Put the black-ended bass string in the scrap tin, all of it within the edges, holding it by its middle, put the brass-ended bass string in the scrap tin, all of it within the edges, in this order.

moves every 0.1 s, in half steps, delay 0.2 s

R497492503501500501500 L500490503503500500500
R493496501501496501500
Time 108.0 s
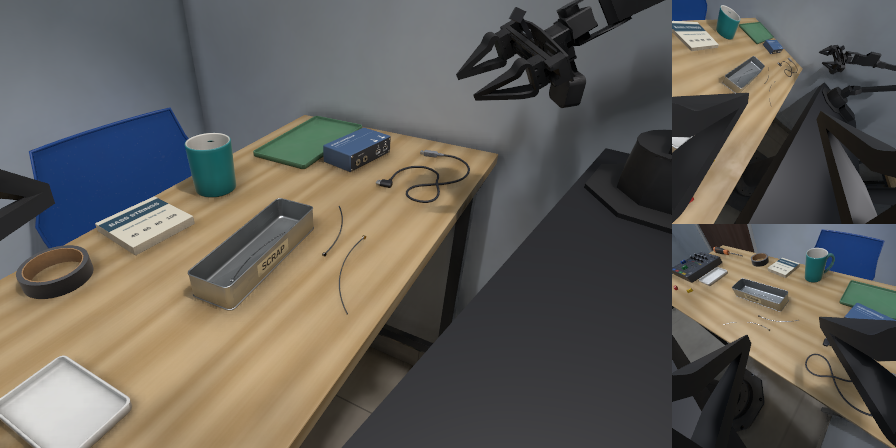C533 R549549415414551499490484598066 L460532301542540582588461474066

R486502502501492501500
R472512499501482499500
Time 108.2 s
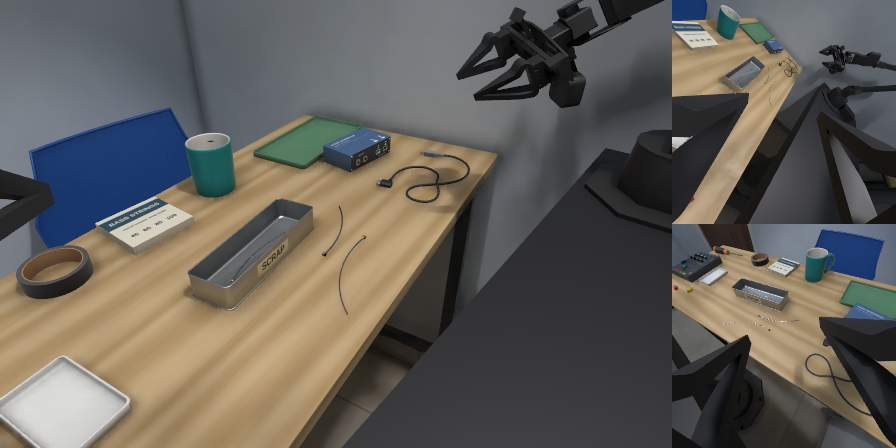C533 R549549415414551499489484598066 L460532301542540582588461474066

R458518498502474496500
R444526495502464493500
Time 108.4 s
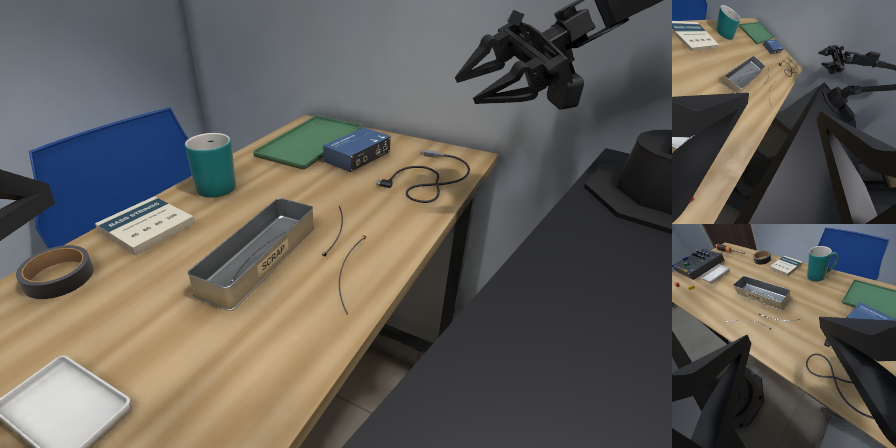C533 R548551415415552496485483597066 L460532301542540582588461474066

R434534493503458492500
R428538493503456492500
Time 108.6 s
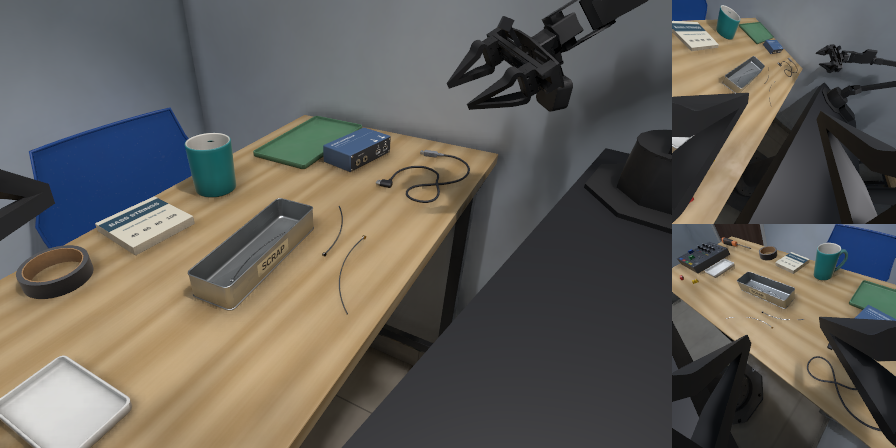C533 R545554414417555489476484596066 L460532301542540582588461474066

R428542493502456490500
R427542494502454490500
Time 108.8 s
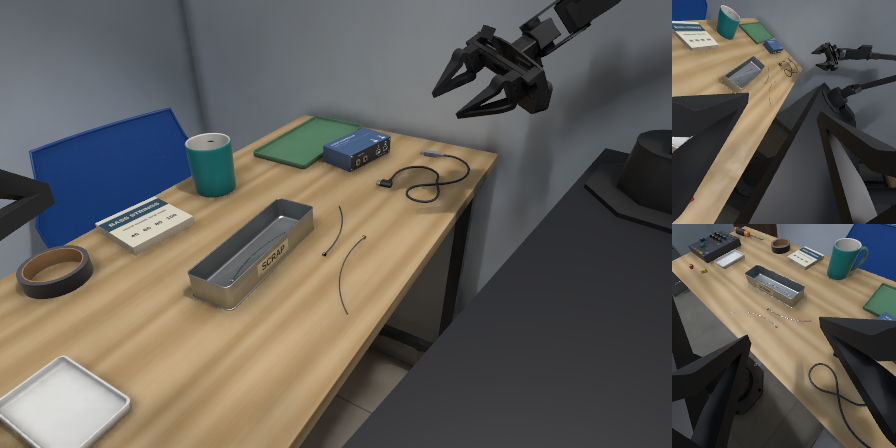C533 R539558413421557479464484592066 L460532301542540582588461474066

R428542495503454489460
R428542495505452490460
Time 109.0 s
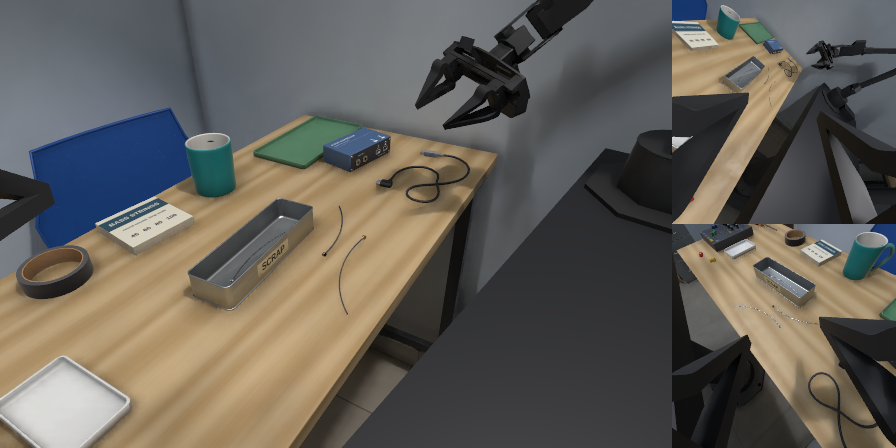C533 R534562413426560470452485587066 L460532301542540582588461474066

R428540495505452490464
R428542493503454492500
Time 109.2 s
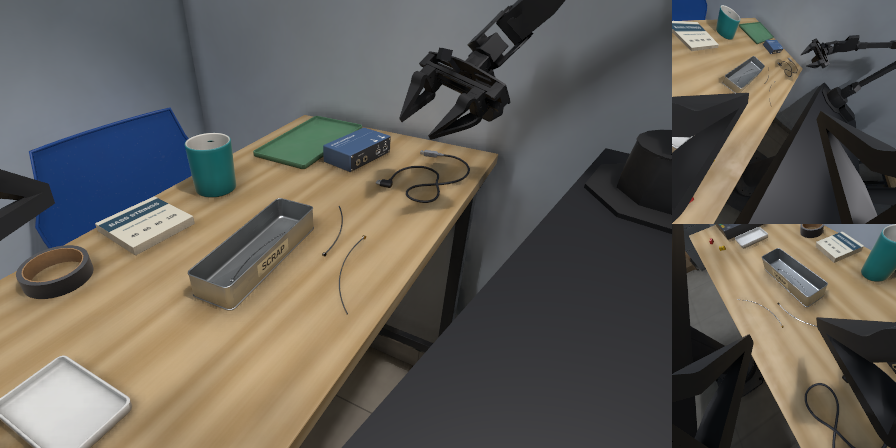C533 R529566412433563461441487580030 L460532301542540582588461474066

R430544491503454492505
R430546491503454492500
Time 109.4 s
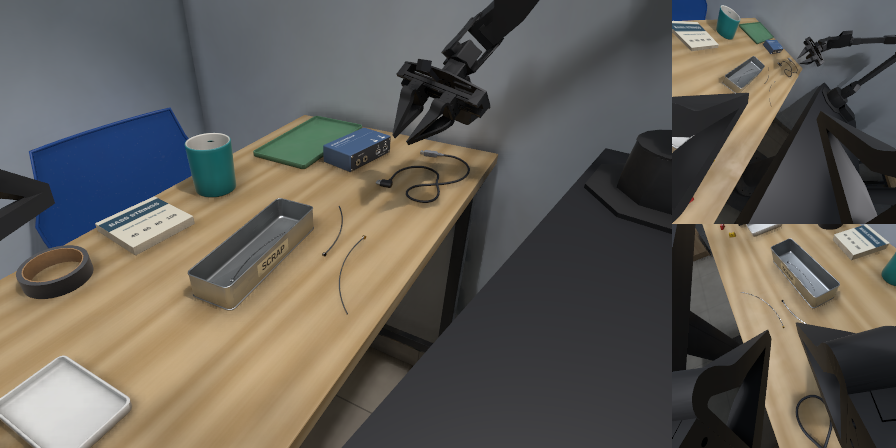C533 R523570412441565453431488571025 L460532301542540582588461474066

R429546494505454490500
R429544497505452490500
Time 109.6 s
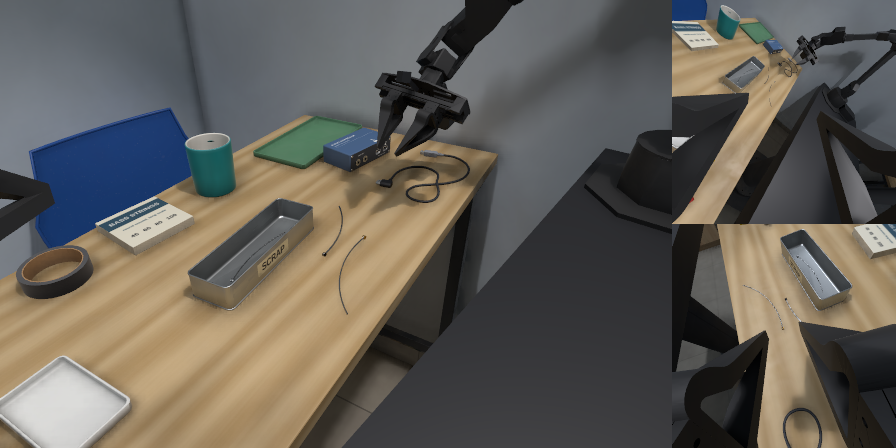C533 R518574411449567446422490562030 L460532301542540582588461474066

R432542497505452490500
R432540497503454492500
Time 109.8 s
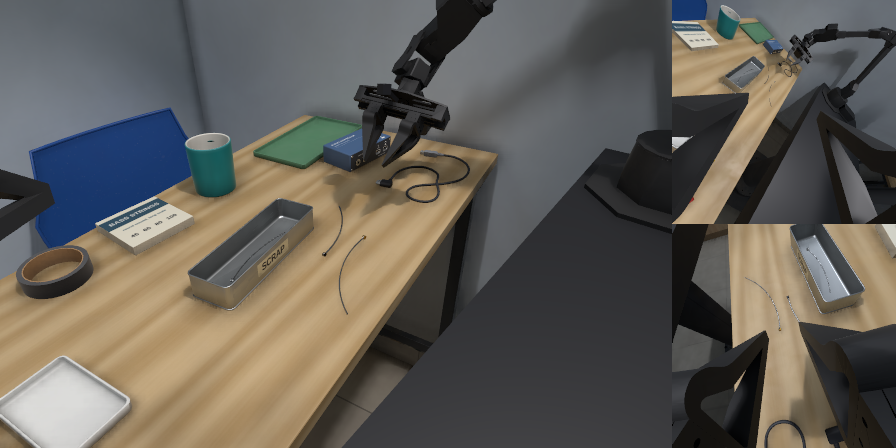C533 R513579410459570441414493551030 L460532301542540582588461474066

R434540499503456492500
R442534499502462493500
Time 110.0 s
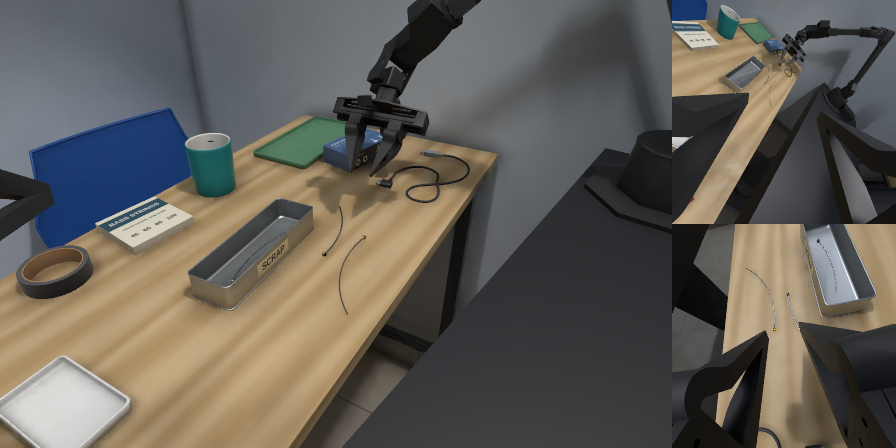C533 R508583410469571437408495539030 L460532301542540582588461474066

R453524499503470494500
R469510501503480497500
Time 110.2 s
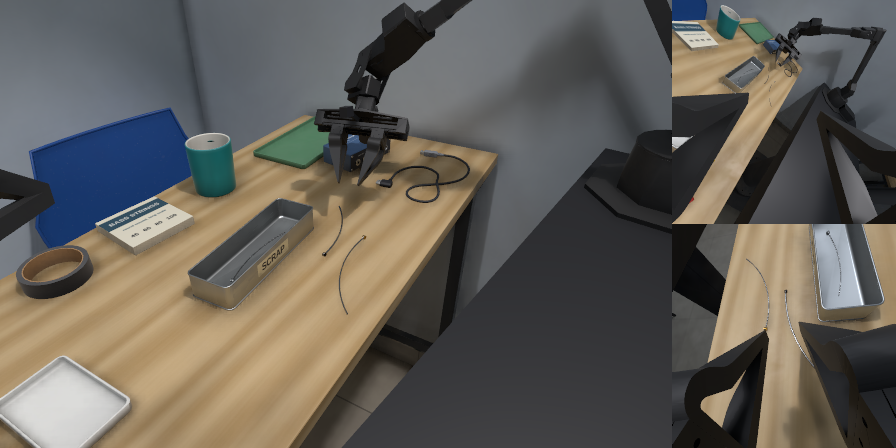C533 R503587409479572434404498528030 L460532301542540582588461474066

hold
R487492504
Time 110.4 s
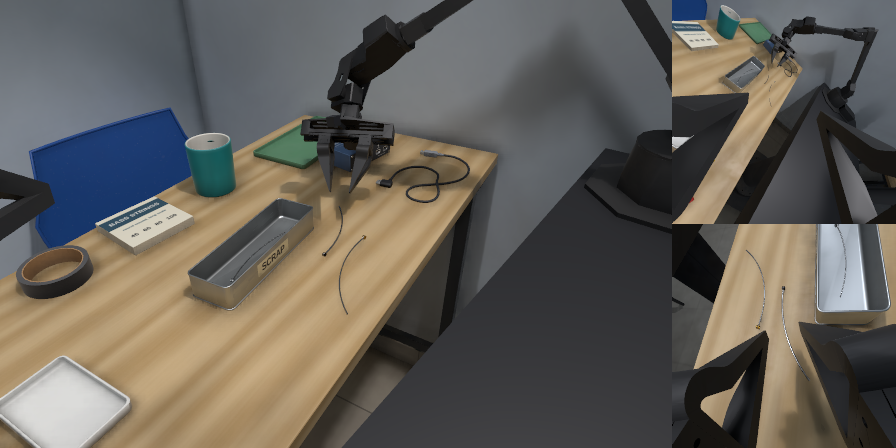C533 R501590409485573433402500522030 L460532301542540582588461474066

hold
hold
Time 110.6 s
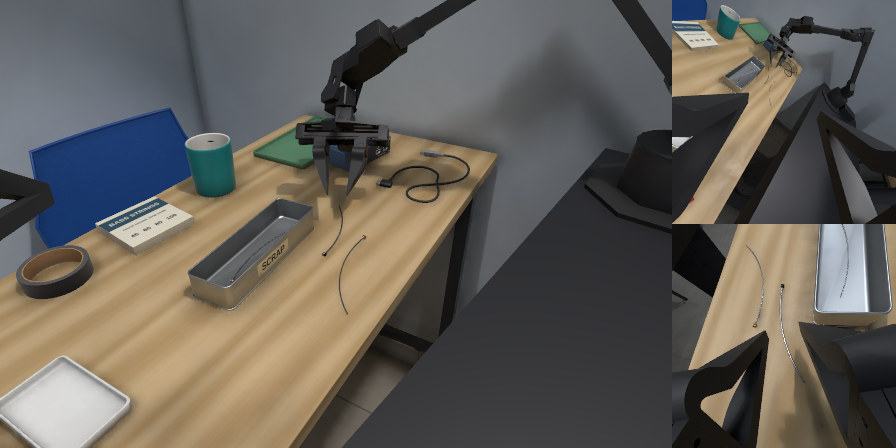C533 R500590409487573433402500520030 L460532301542540582588461474066

R492494497
R495504488503498503491
R497520476506498503500
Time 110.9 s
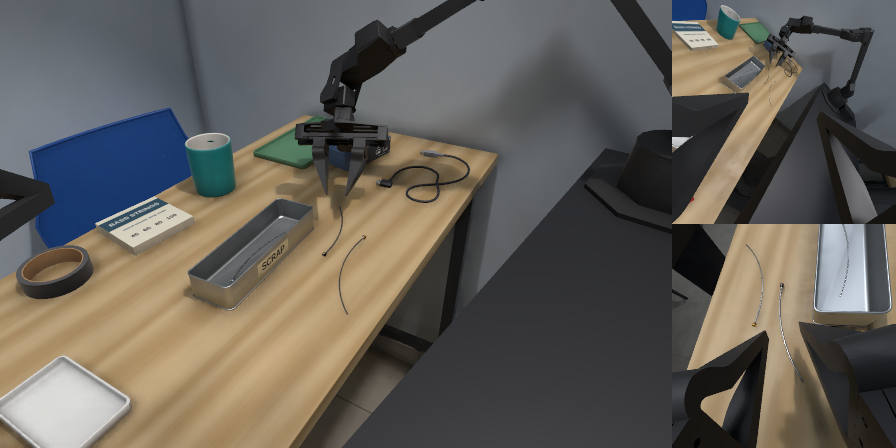C533 R500590409487573433402500520030 L460532301542540582588461474066

R500540462507498502500
R503550462507498502500
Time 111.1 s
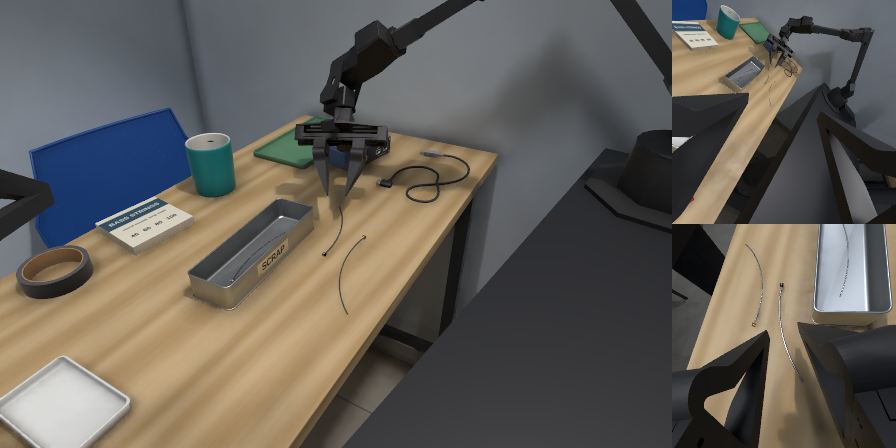C533 R500591409486574434402500520021 L460532301542540582588461474066

R503550470
R501540483503500503500
